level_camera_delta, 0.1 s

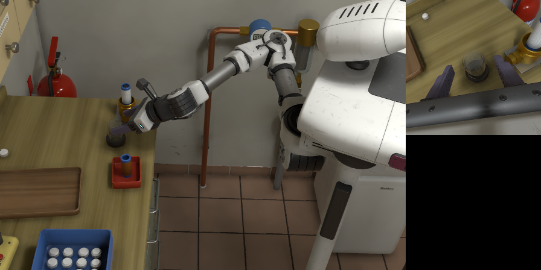R -187 1058 1189, -77 58 27, 32 -1 95, 72. Base. Camera 1142, 3 68 73, 100 -4 0

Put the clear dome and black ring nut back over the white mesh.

R485521506500500500500 B500500500
